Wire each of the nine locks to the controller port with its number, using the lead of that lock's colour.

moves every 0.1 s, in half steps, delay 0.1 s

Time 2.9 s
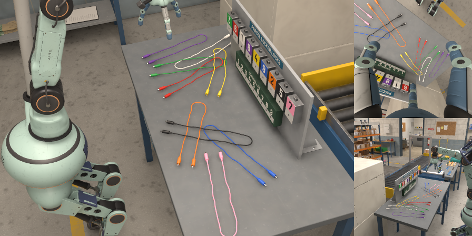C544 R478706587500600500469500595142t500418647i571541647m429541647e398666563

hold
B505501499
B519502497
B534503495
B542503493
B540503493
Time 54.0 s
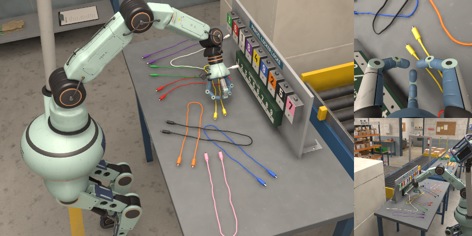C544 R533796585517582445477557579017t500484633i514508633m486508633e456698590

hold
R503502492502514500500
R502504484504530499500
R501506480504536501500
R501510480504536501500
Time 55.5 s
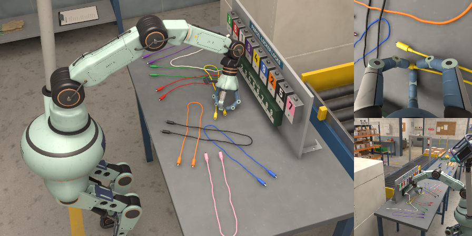C544 R533805578481587454532549581017t500484633i514508633m486508633e468715585

R500506498496484501500
R500506498492468503500
R500504498488460502500
R500506498488462502500i496498500m504498500
R500506498492476501500
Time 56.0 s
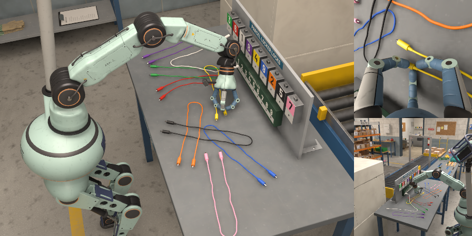C544 R533805577491584447514554583016t500484633i513508632m486508632e466713587

Ri497498501m505498500
Ri496498501m500501500
Rt500501499i499500500m501500499
Rt500505498i495498497m506498497
Rm506497497
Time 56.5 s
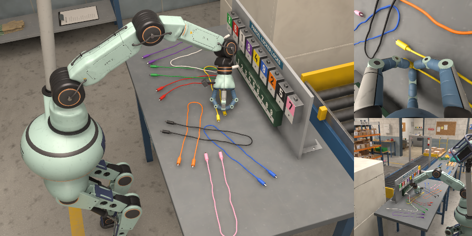C544 R533805577494583444508556583010t500485632i510504632m489506632e465711588

Ri496499497
hold
Ri495499497m505498497
Rt500502500i494498497m506498497
R500500498500498500500
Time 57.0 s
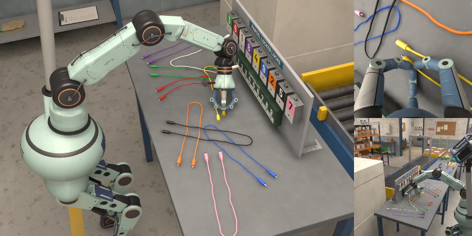C544 R533805577494583444508556582007t500488630i510504632m490505632e465711588

R500474498504490497500t500503499i493497495m507497495
R500444500505480495500t500503499i492497494m508496494
R499430506509460495500t500504499i491496494m509496494
R500434512511442494500t500503499i490496494m510496494
R500448514507436495500t500503499i489496493m510496493
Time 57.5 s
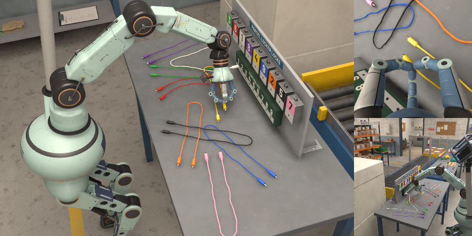C544 R533794578509586449491551585002t500492629i509503632m491503632e459700586

R500462514503434496500t500504499i488496492m512495492
R502472516501432496500t500504498i488495491
R502478518497432494500t500505497i487495490m513495490
R502484518493432493500t500506497i486494489m514494489
R504488518489434491500i485494489m515494489
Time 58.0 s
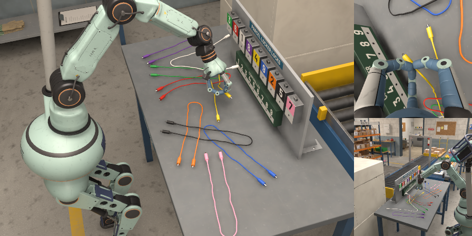C544 R535785583541585466444553564002t500492629i509503633m491503633e444683581

R507492519485434490500t500506496i484493488m516493488
R507496519483436490500
R509502521479438491500t500508495i483492486m517492486
R513504522474440489500i482492485m518492485
R515508524470440490500
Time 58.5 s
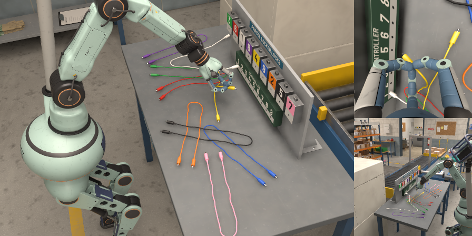C544 R538784588563576484425565512001t500493630i509502633m491503633e438678578

R519512524468442490500
R527516523468448490500
R533518522470458490500
R537520519479470491500
R534520516489484493500t500507496i484493487m516493487
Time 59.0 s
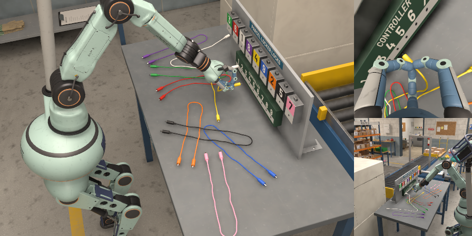C544 R546787595574567495437567460001t500493630i509502633m491503633e442681579

R521512507t500506497i485494489m515494489
Rt500505497i486494489m514494489
R500500500
Rm514494489
hold
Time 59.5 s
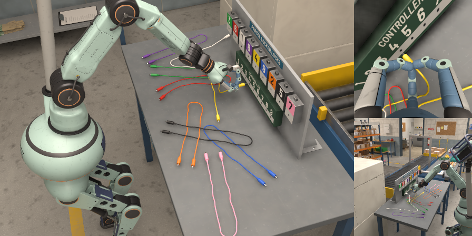C544 R549790596576565497441567455001t500493630i509503634m491503634e446685580

hold
hold
hold
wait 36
R504500501498502502500
R508502503499504504500
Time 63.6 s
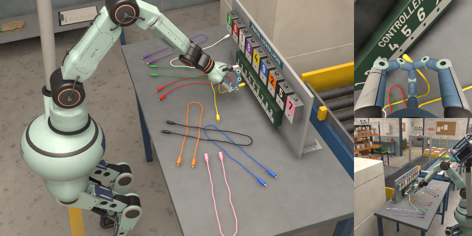C544 R549790596576565496440567456001t500493630i509503634m491503634e446685581

R511502505499504506500
R511500505499504504500
R508498503498502502500
R504500501
R506500503
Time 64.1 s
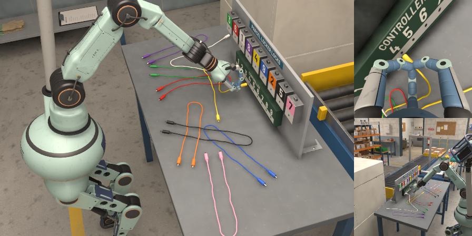C544 R552790597573568493436564457001t500493630i509503634m491503634e448687582

R511500505
R513500504
R515500504t500506496i485494488m515493488
R519500506t500507496i483493487m516492487
R521500505t500508495i482492485m518491485
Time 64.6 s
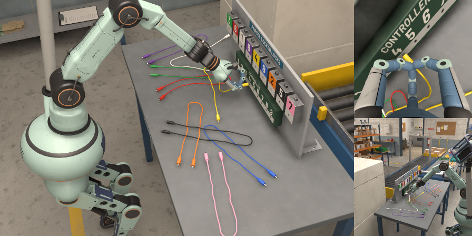C544 R553790598573568493436563457001t500493630i509503634m492503634e449688582

R523500507i481490484m518490484
R521502505
Rt500507495
hold
hold
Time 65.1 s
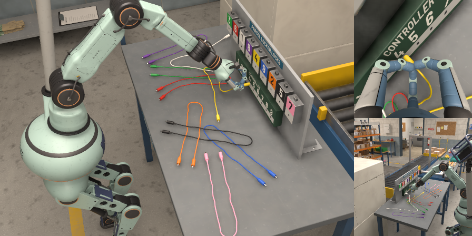C544 R555790598572569493436563457001t500495630i509505634m491505634e450689582

R506502501t500506496i483490486m517490486
R500500500500500502500t500500499i491495492m509495492
R498500500t500492502i502501498m498501498
R500496500t500489503i505504499m495504499
R496486499t500490503i506505499m494505499
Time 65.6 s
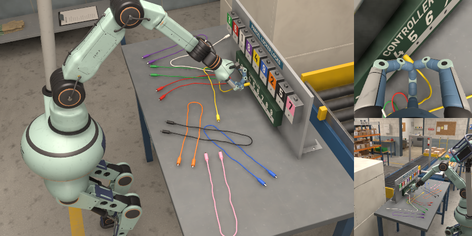C544 R555790598572569493435563457004t500491630i510504632m491504632e449688582

R489478495500500498500t500493502m495503500
R481470494502500498500t500498500i502501500m498501500
R471464494m500500501
R455464492506506501500t500501500
R437468496513514506500
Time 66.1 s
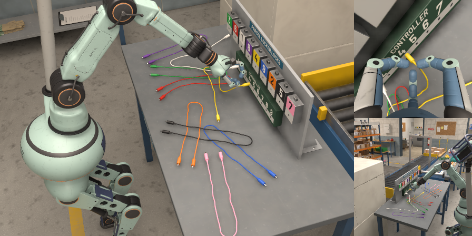C544 R550782597573568493436564458018t500483632i514508632m486508632e444683580

R420472508528526514500
R408478522541536521500
R407486532546542524500
R412494538548542526500
R415500543550542528500
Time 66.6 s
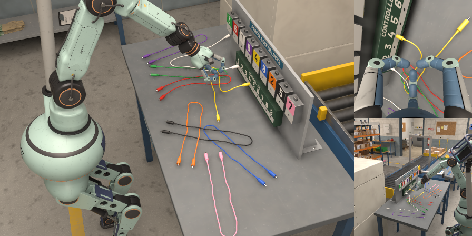C544 R524777603558581500419558505017t500484633i514508632m486508633e426671576

R417504545550542530500
R419508547547542534500
R426510548543542539500
R428512548537544548500
R432512549527542553500
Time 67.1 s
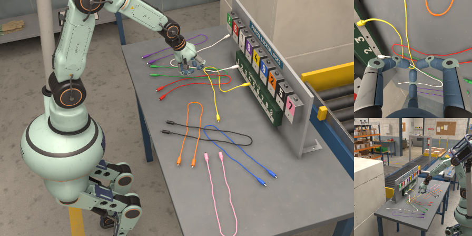C544 R502779616533593518419518556017t500484633i514508632m486508633e420668575

R434514549520540558500
R436518549516540560500
R440522548508540561500
R442524548500538563500
R441528546492534566500
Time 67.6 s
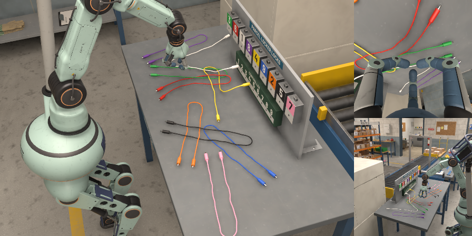C544 R486783628494597524444477580017t500484633i514508632m486508633e426672579

R445532544488532564500
R451536539483528559500
R458540534480522551500
R469540522485512536500
R478538513489506524500
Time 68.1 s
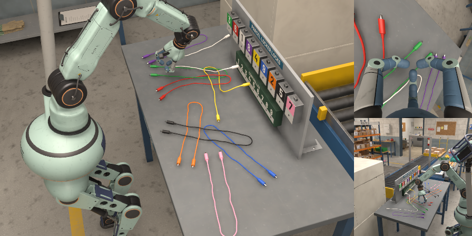C544 R472792638451585518481470594017t500484633i514508632m486508633e442685590

R489524506
hold
hold
R500500500
R496502501
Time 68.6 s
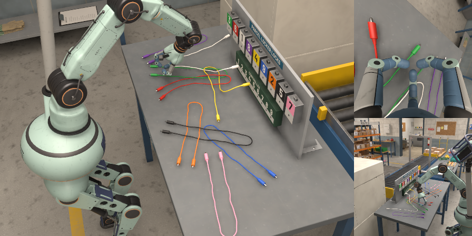C544 R469796639445582516485472595017t500484633i514508632m486508633e447690593

R480516503
R464530505
R464534505
R474530503
R484524500500500502500
